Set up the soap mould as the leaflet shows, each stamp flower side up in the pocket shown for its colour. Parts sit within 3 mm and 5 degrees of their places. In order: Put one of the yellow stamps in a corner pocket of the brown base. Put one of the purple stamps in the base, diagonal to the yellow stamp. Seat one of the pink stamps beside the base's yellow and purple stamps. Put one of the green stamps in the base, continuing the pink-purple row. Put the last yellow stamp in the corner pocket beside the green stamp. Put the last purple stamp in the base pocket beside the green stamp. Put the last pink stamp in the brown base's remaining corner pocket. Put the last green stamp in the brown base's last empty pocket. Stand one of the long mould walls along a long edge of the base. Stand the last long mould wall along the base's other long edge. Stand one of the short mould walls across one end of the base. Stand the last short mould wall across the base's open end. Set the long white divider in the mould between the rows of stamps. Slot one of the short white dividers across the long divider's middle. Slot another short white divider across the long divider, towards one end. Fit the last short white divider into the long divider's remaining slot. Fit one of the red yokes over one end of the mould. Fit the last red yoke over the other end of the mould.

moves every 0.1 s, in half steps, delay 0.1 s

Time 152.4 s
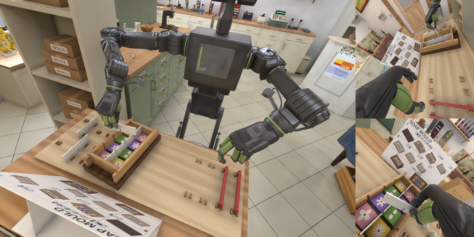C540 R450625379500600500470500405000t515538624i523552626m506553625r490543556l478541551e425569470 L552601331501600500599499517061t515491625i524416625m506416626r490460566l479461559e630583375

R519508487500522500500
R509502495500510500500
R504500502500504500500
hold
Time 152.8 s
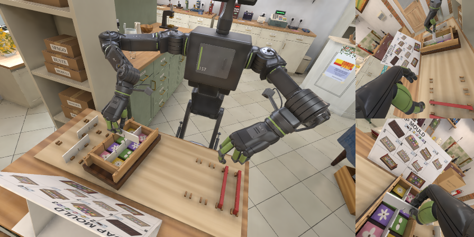C540 R454626376500600500456500410000t515538624i523552626m506553625r490543556l478541551e426570465 L552601331501600500599499517061t515491625i524416625m506416626r490460566l479461559e630583375

hold
hold
R503500503493504501500
R502500505487506500500
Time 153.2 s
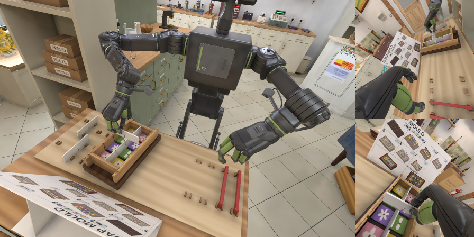C540 R454627376500600498455499411000t515538624i523552626m506553625r490543556l478541551e426570465 L552601331501600500599499517061t515491625i524416625m506416626r490460566l479461559e630583375

R500500504484508501500
R500500504484508501500
R503500503488504501500
hold
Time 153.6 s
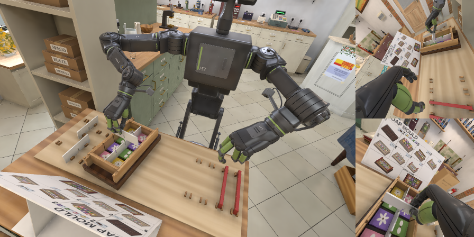C540 R454627376499599488451489414000t515538624i523552626m506553625r490543556l478541551e425572468 L552601331501600500599499517061t515491625i524416625m506416626r490460566l479461559e630583375

hold
hold
R501500503499500497500
R499506502497498497500
R499508502495498496500
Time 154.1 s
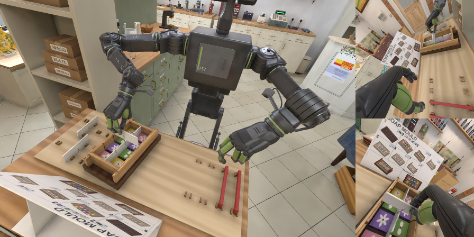C540 R454628376500599487451489414000t515538624i523552626m506553625r490543556l478541551e425572469 L552601331501600500599499517061t515491625i524416625m506416626r490460566l479461559e630583375

R502510501
R502508501
R502510501
R502510501
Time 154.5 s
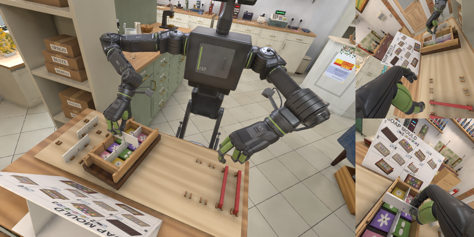C540 R453630376502599485451488413000t515538624i523552626m506553625r490543556l478541551e425573470 L552601331501600500599499517061t515491625i524416625m506416626r490460566l479461559e630583375

R502510501
R501508503
R501506503
hold
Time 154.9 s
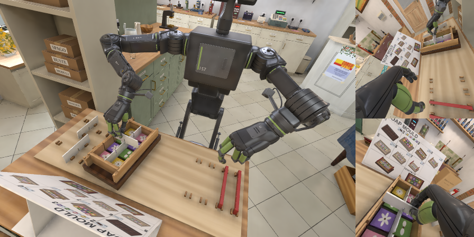C540 R453633376502599485451488413000t515538624i524552626m506553625r490543556l478541551e425574470 L552601331501600500599499517061t515491625i524416625m506416626r490460566l479461559e630583375

hold
hold
R502512501498498499500
R501528503498496499500
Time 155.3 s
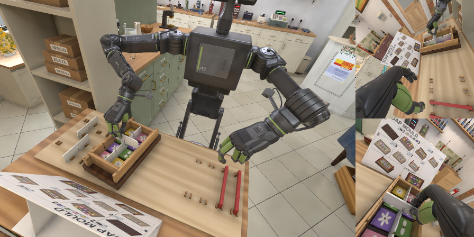C540 R454634376502599485452488413000t515538624i524552626m506553625r490543556l478541551e425575470 L552601331501600500599499517061t515491625i524416625m506416626r490460566l479461559e630583375

R500536504
R501534503
R502526501497500501500
R502516501t501508498i499494498m500496498
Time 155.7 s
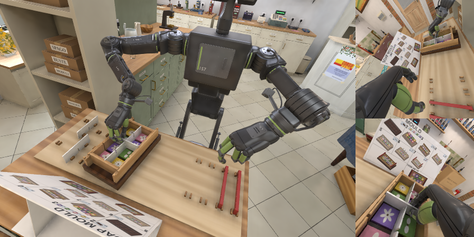C540 R453641376502599484453487413000t515538624i524552626m506553625r490543556l478541551e425578470 L552601331501600500599499517061t515491625i524416625m506416626r490460566l479461559e630583375

Rt500503499i500498499m500499499
Rt500499500i500501500m500501500
Rt500497499i500504500m500504500
Rt500495500i501507501m500505500
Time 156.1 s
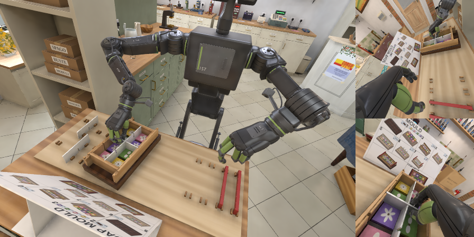C540 R453642376502599484453487413003t515536624i524554626m506554625r490543556l478541551e425578470 L552601331501600500599499517061t515491625i524416625m506416626r490460566l479461559e630583375

R502500501t500493500i500511500m500507500r500498504l500500503
Rt500496501i499507500r500499503l500499503
Rt500500501i499503499r500498507l501498506
Ri500499499r500499504l500499504
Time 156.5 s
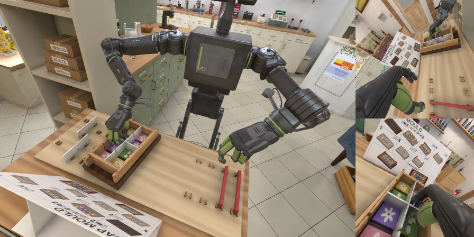C540 R453643376502599484453487413016t515531624i523562626m506561625r490542560l478540554e426578470 L552601331501600500599499517061t515491625i524416625m506416626r490460566l479461559e630583375

Rr500500504l500500503
Rr500500502l500500502
Rr500500502
Rr500500502
R501494503r500500502l500500501
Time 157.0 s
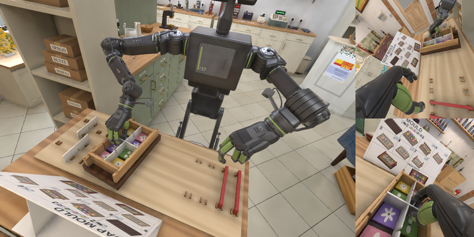C540 R453643376502599484453487413014t515532625i524561625m506561625r490541565l478540558e426578470 L552601331501600500599499517061t515491625i524416625m506416626r490460566l479461559e630583375

R501484503r500499501
R498472504501504498500r500499501
R482454516503526497500e497480501
R459446532507548494500t500498500i500502500m501502500e496472505
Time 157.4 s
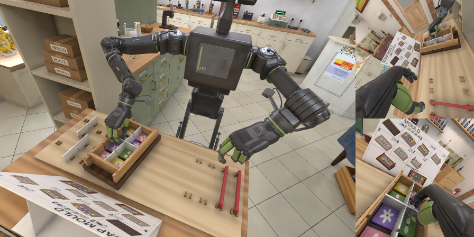C540 R452637377502599485446488417014t515532625i524561625m506561625r490540566l478540559e425576470 L552601331501600500599499517061t515491625i524416625m506416626r490460566l479461559e630583375

R440460549508562493500
R427482559509566491500
R419498562510566493500
R416508563511568494500
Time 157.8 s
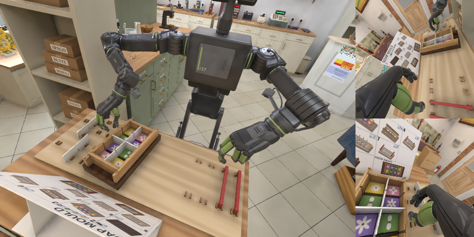C540 R436632388502599490414497450017t514531625i524563625m507563625r490540566l478540559e424573475 L552601331501600500599500517061t515491625i524416625m506416626r490460566l479461559e630584375

R419514562509568495500
R421520562508568497500
R421524562509566500500
R424526560509564500500e501500494
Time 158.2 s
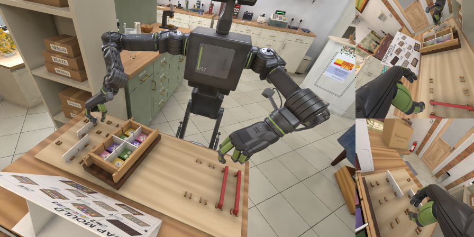C540 R418637401501600496400501498017t514531625i524563625m507563625r490540566l478540559e424574478 L552601331501600500599499517061t515491625i524416625m506416626r490460566l479461559e630584375

R437526550507556499500
R452522537506544501500
R471516524504528502500
R488508512502516501500
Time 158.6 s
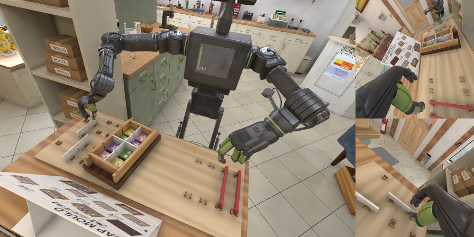C540 R407642410501600500405501530017t514531625i524563625m507563625r490540566l478540559e424574477 L552601331501600500599499517061t515491625i524416625m506416626r490460566l479461559e630583375

R497502505
hold
hold
R502518501
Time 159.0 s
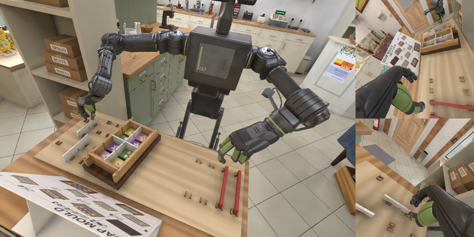C540 R406643410501600500406501533017t514531625i524563625m507563625r490540566l478540559e424575476 L552601331501600500599499517061t515491625i524416625m506416626r490460566l479461559e630583375

R502536501502502501500
R501536503
R502522501t501506500i500496500m500496500
R502510501
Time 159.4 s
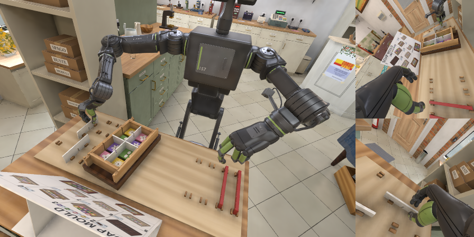C540 R406650410500600501406500534016t515532625i524562625m507563625r490540566l478540559e425577474 L552601331501600500599499517061t515491625i524416625m506416626r490460566l479461559e630583375

Rt500506500i500495500m500496500
Rt500505500i500495500m500496500
R504496502t500505500i500495500m500496500
Rt500505500i500495500m500496500
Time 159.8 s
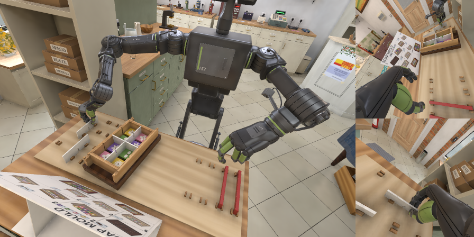C540 R406650410500600501406500534003t515539625i524556626m507557625r490540566l478540559e425577474 L552601331501600500599499517061t515491625i524416625m506416626r490460566l479461559e630583375

R502494501i500498500m500495500
R502486501t500503499m499500500
R504472502500496500500t501508497i499497499m499499499r500500499
R509444500500480500500t501513495i498494497m499497497r500500497l501500498
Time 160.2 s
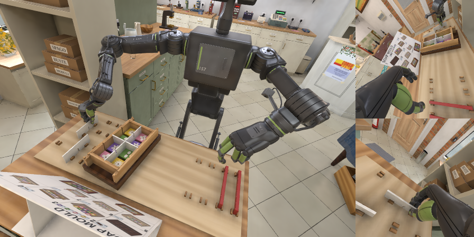C540 R406648410500600501406500533001t515540625i524556626m506556625r490540566l478540559e425576475 L552601331501600500599499517061t515491625i524416625m506416626r490460566l479461559e630583375

R517422497500462500500t501515495i498492497m500494497
R534416489500448500500r500500497l501501497
R553422480500442500500r500500497
R570438473500442500500m499493497r500500497l500500498
